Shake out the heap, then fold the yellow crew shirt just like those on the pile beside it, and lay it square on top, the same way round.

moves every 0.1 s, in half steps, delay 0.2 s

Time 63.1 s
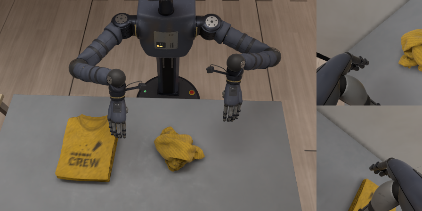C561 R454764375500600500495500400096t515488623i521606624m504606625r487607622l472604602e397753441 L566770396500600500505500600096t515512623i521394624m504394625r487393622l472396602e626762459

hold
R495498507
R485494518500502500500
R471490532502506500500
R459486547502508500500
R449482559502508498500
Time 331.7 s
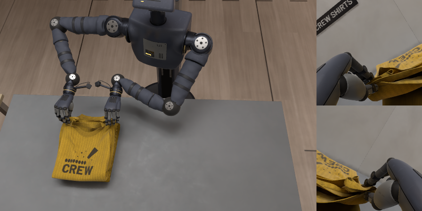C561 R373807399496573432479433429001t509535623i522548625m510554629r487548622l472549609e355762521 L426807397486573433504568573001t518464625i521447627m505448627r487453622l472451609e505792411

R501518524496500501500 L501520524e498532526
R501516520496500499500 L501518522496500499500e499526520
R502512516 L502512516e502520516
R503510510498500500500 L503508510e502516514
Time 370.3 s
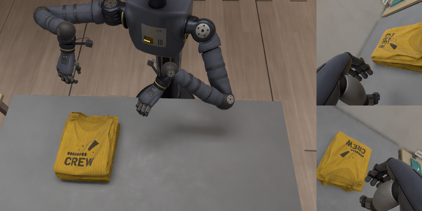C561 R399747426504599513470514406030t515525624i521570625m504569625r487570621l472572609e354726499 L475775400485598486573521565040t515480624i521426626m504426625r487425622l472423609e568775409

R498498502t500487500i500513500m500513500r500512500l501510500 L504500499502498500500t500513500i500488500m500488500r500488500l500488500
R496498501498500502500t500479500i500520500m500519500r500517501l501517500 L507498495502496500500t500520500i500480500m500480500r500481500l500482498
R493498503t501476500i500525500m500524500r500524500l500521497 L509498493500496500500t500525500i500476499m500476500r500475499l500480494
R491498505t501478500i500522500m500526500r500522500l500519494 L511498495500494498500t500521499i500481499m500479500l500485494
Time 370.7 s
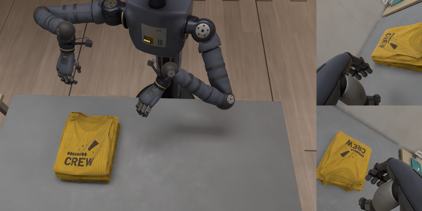C561 R399747427504599513470514406046t515517624i521577625m504577625r487577622l472579609e354726499 L476774400485598487572520566054t515488624i521418626m504419625r487418622l472415609e568775409

R491496505498500500500t501485499m500518500r500517499l499514493 L513496496500494498500
R491496505t500490498i500506499l500507496 L511496493500494500500i500495499r500494500l500494497
R491496505i500503499r500506500l499506497 L511496493502494500500l500497498
R492496503498500502500 L513496494502494498500
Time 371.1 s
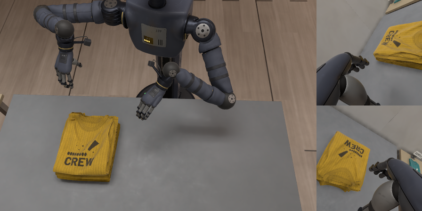C561 R397746427504599512470512405096t516492624i521603625m504605625r487603622l473600605e354726502 L478774398486598486570520569096t515511623i521395625m504395626r487397621l472398603e569775409

R492496503 L513496492500494498500
R491498505 L511498492500494500500
R491498505498500500500 L511498493500492500500l500501501
R492496503 L513496494500492498500l499500500
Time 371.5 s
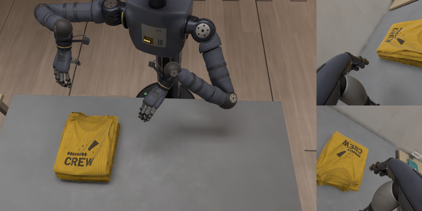C561 R395746428503599511470511405096t515488623i521606624m504606625r487607622l472604602e354726504 L481773397487598486566519573096t515512623i521394624m504394626r487393622l472396602e570774409

R492496503498500502500 L513496494500494498500l499500500
R492496503 L511496493502496500500l500499500
R493498503 L509498495502496500500l500498499
R495498503498500500500 L507498497500496498500
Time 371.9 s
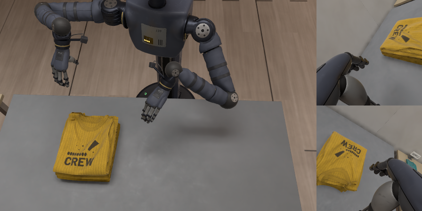C561 R393745429502600509470509405096t515488623i521606624m504606625r487607622l472605602e354726507 L484772395489598486563518576096t515512623i521394624m504394626r487393622l472398604e571773409

R496498501 L504498499
hold
hold
R500500500
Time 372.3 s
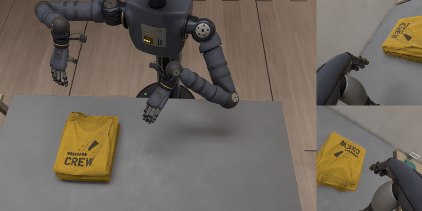C561 R392745429503600508470509405096t515488623i521606624m504606625r487607622l472605602e354726509 L485772395490599486561517577096t515512623i521394624m504394626r487393622l472396602e572773409

hold
L500500500
hold
hold
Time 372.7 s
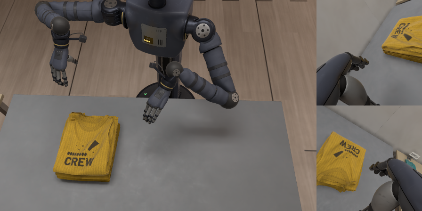C561 R392745429503600508470509405096t515488623i521606624m504606625r487607622l472605602e354726509 L485772395490599486561517577096t515512623i521394624m504394626r487393622l472396602e572773409

hold
hold
hold
hold
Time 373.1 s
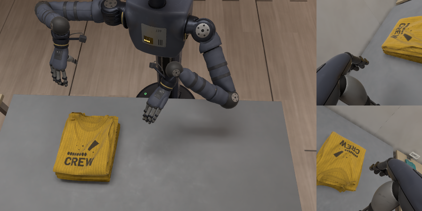C561 R391745429503600508470509405096t515488623i521606624m504606625r487607622l472605602e354726509 L485772395490599486561517577096t515512623i521394624m504394626r487393622l472396602e572773409

done
